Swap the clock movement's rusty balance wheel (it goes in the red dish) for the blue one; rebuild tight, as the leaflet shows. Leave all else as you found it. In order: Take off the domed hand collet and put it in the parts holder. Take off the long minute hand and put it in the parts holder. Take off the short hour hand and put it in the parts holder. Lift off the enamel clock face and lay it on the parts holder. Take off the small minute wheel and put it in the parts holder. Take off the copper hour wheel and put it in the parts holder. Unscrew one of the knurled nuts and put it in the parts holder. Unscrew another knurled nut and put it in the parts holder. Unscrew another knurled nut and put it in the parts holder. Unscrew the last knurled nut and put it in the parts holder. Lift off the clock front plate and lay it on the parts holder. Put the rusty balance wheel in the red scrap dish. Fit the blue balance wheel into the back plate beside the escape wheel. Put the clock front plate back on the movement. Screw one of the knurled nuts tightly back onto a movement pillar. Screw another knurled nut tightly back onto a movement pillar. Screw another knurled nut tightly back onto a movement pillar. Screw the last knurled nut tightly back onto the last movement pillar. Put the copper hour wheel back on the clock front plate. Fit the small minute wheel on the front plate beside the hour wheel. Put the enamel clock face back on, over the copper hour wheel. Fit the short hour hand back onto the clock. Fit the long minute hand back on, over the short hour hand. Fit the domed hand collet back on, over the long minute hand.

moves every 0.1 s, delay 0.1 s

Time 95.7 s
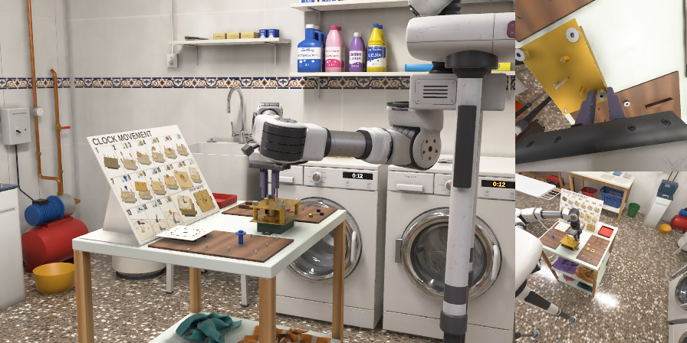C509 R510584654500600501430499571021e515535564

R500500500500562500500e498513503
R500500500500562500500
R500501500500562500500
R501501500500563500500e500497501
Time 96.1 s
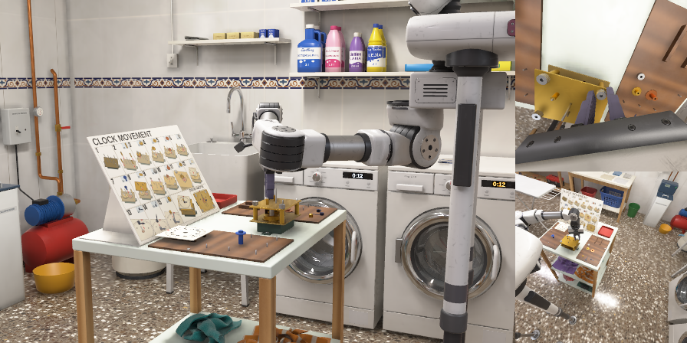C509 R510584654500600501510499599021e515540564

R500500500500563500500e501489500
R500499500500562500500
R500500500500562500500
R500500500500558500479
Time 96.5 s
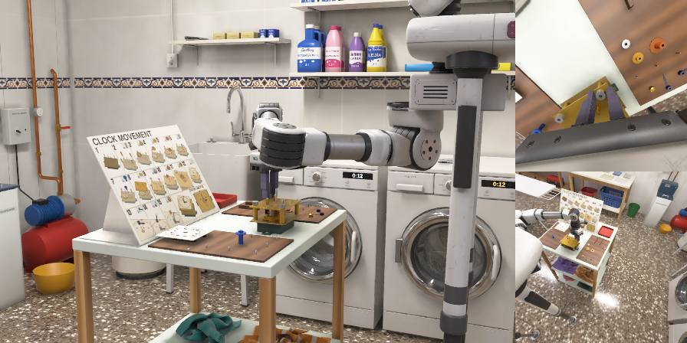C509 R510584654501600501583499555021e515538564

R500500500500538500500
hold
hold
R500500500500500500500
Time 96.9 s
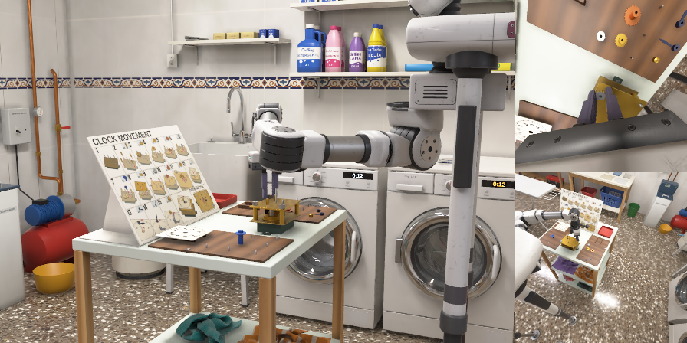C509 R510584654500600501597500525015e515539564

hold
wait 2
R501500500500476500500
R501500500500451500500
R501500500500438500500
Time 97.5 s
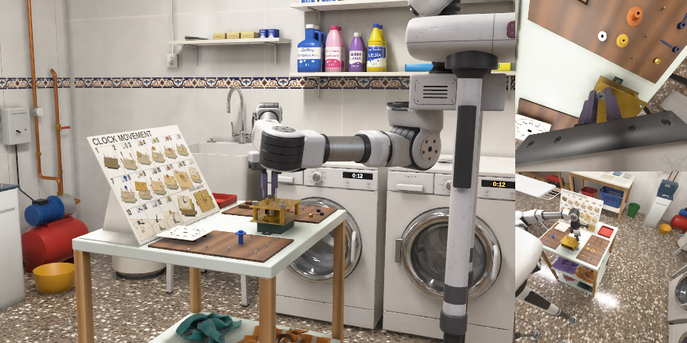C509 R510584654500600501590500544015e515538564

R501500500500438500500
R501500500500438500500
R500500500500437500500
R500500500500437500500
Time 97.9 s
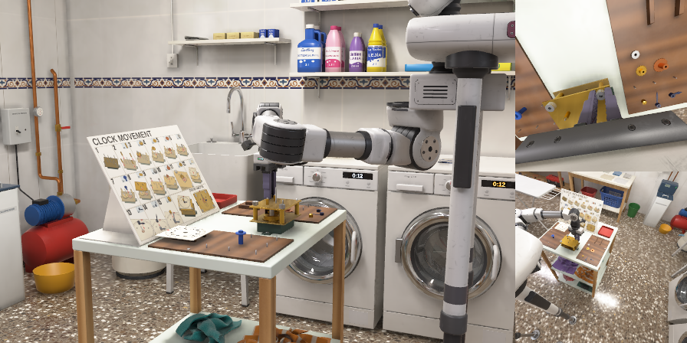C509 R510584654500600501523499597015e516533564

R500500500500438500500
R500500500500438500500e501492500
R500500499500438500500
R500500499500438500500
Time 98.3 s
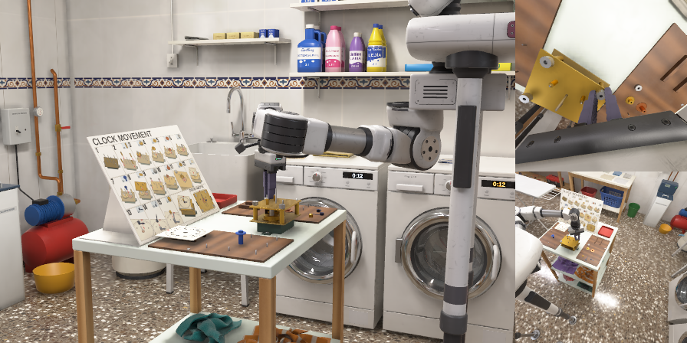C509 R510584654500600501440499580015e516529564

R500500499500437500500
R500500499500437500500
R500500499500438500500
R500500499500438500500
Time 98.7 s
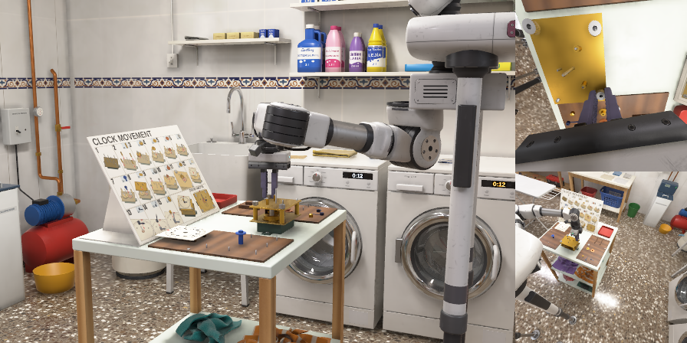C509 R510584654500600501400500504015e517524564

R500500499500438500500
R501500499500438500500
R501499499500438500500
R501499499500438500500
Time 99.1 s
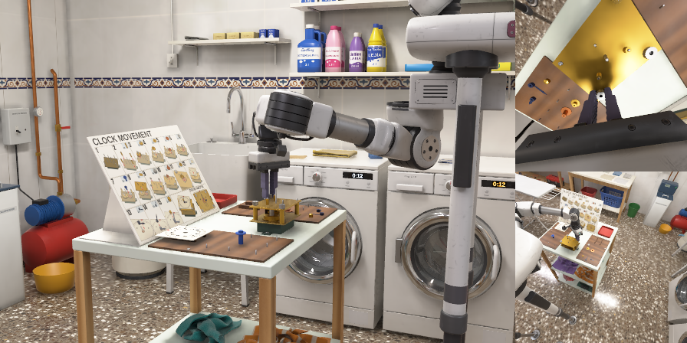C509 R510584654500600501433501426015e519517564

R501499499500438500500e504488502
R501499499500437499500e500501500
R501499499500437499500
R501499499500438500500e499503500
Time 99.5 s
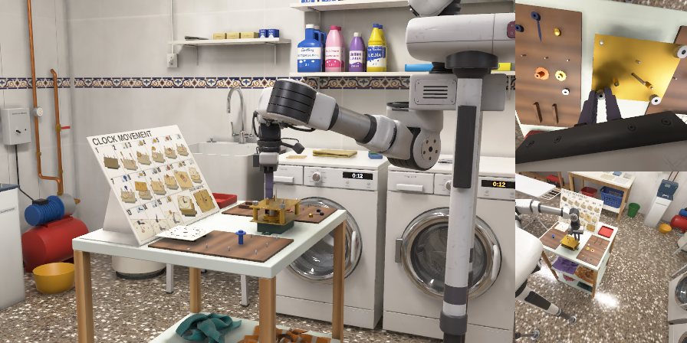C509 R510584654500600501526501403015e520514564

R501499500500438500500e499503500
R501499500500438500500
R501499500500442499510
R500499500500462500507
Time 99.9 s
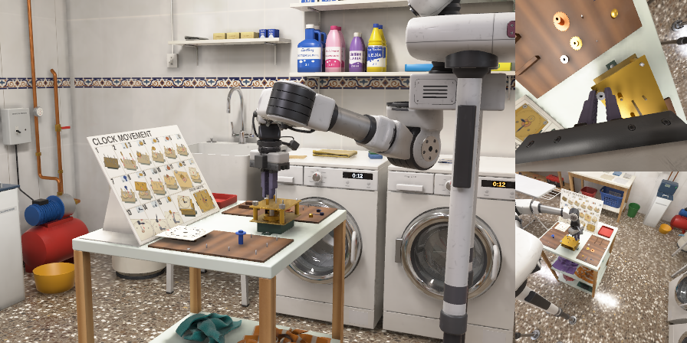C509 R510584654500600501585500448015e520512565

R500499500500488500500
R500500500500521500500
R500500500500547500500e495518497
R500500500500560500500
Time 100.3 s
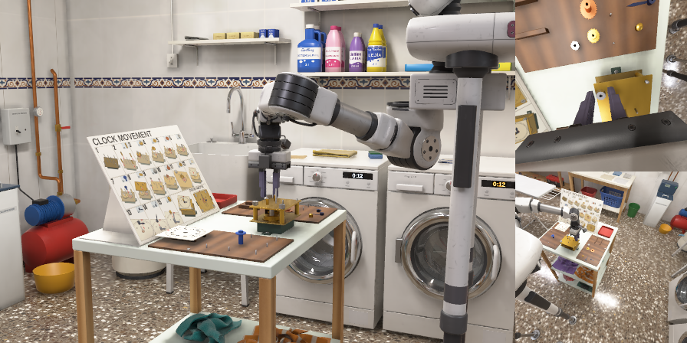C509 R510584654500600501586500450022e520514565

R500500500500562500500
R500501500499562500500
R500501500500563500500
R500500500500563500500
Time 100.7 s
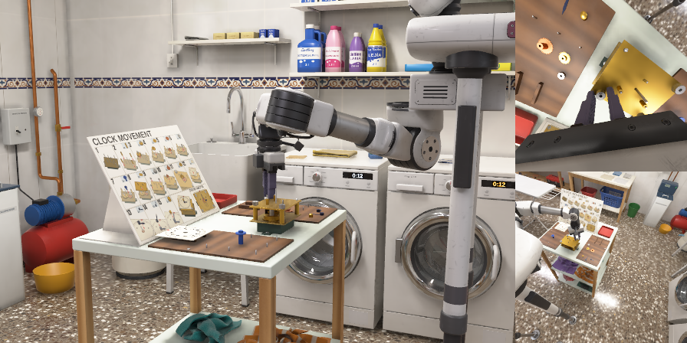C509 R510584654500600500517500401022e518521564

R500500500500562500500e496517499
R501500500500562500500
R500501500500562500500
R500500500500562500500
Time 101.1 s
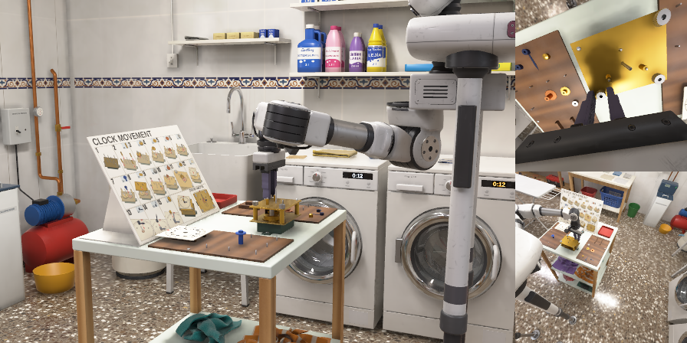C509 R510584654500600501434501425022e517527564

R500500500500562500500
R500500500500562500500
R500500500500562500500e498513500
R500500500500562500500
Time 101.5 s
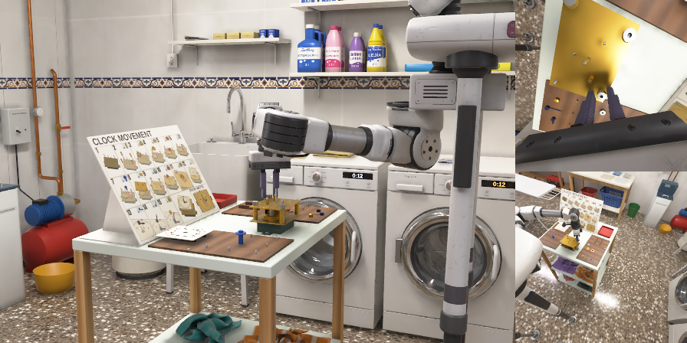C509 R510584654500600500400500502022e516532564

R500500500500562500500
R500500500500562500500
R501501500500562500500
R500501500500563500500e498513503
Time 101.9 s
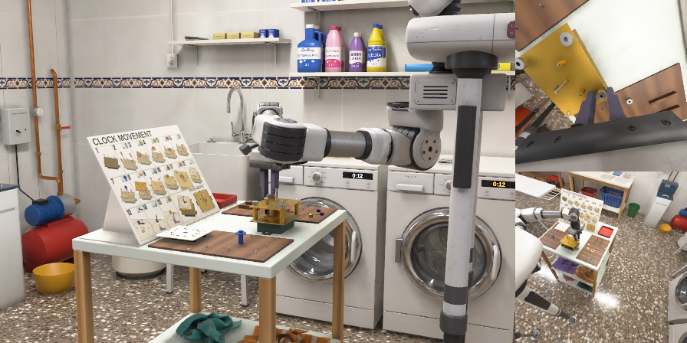C509 R510584654500600501438499578022e515536564

R500500500500563500500
R500500500500562500500
R501500500500562500500e500497501
R500500500500562500500e501489500
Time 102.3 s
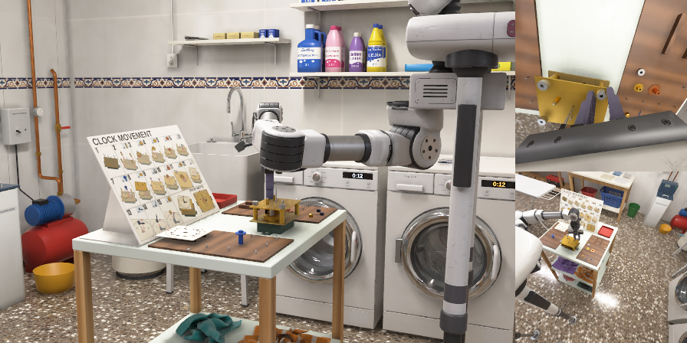C509 R510584654500600501521499598022e515539564

R500500500500562500500
R500500500500562500500
R500500500500558500478
R500500500500538500500
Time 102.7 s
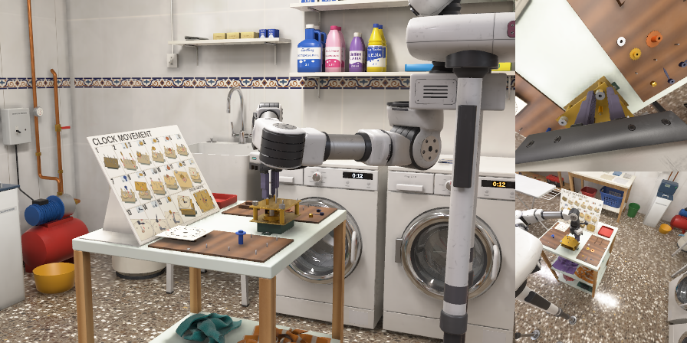C509 R510584654500600501589499546022e515538564

hold
R500500501500503500500
hold
hold
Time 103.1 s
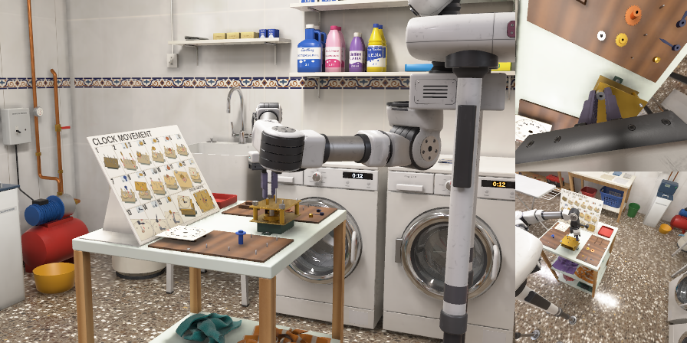C509 R510584653500600500597500524014e515539564

R501500501500475500500
R501500501500450500500
R501500501500438500500
R500500501500437500500
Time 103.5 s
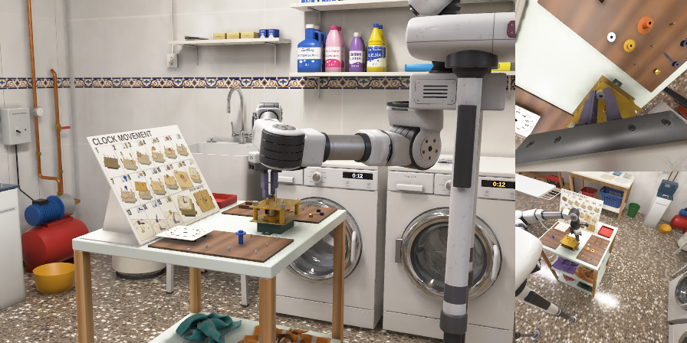C509 R510584654500600501571499571014e515537564

R500499500500437500500
R500499500500437500500
R500499500500438500500
R500499500500438500500e501492501
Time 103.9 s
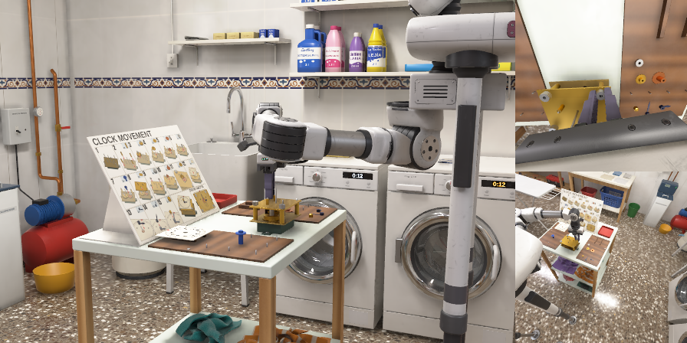C509 R510584654500600501501499600014e516532564

R500499500500438500500
R500499499500437500500
R500499499500437500500
R500499499499438500500
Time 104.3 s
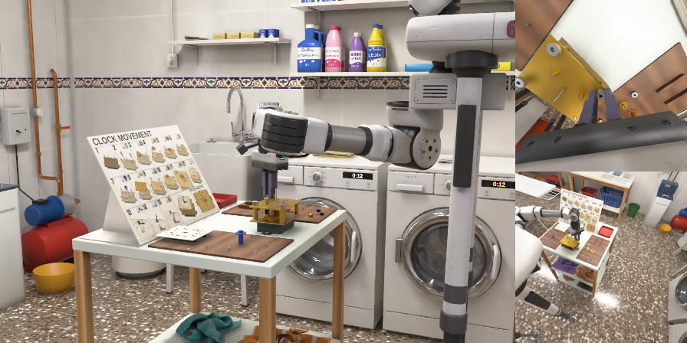C509 R510584654500600501423500564014e516528564

R500499499499438500500
R500499499500438500500
R500499498500438500500
R500499498500438500500
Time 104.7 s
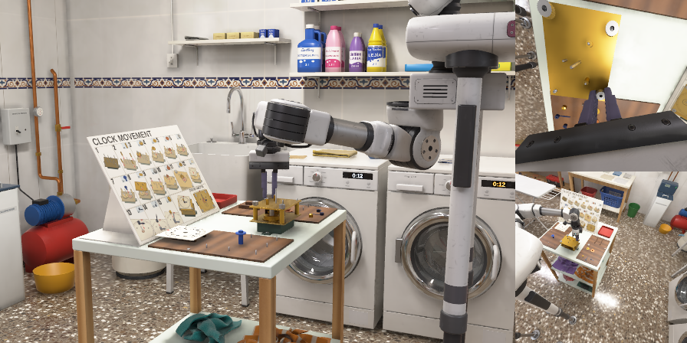C509 R510584654500600501402500482014e518522564

R501499498499438500500
R501499499499438500500
R501499499500438500500
R501499499500438499500e502494501
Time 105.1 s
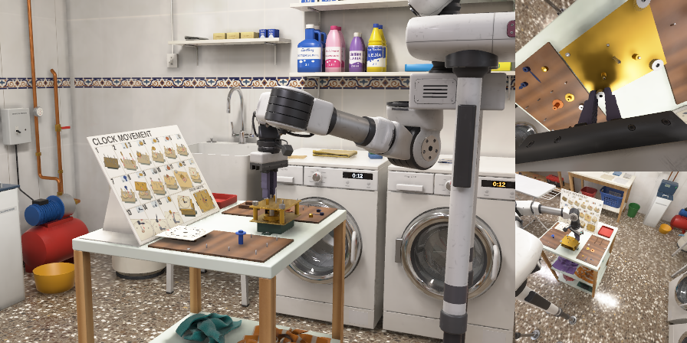C509 R510584654500600501451501413014e520514564

R501499499500437499500e500502499
R501499499500437499500
R501499499500438500500e501498500
R501499500500438500500e500501500
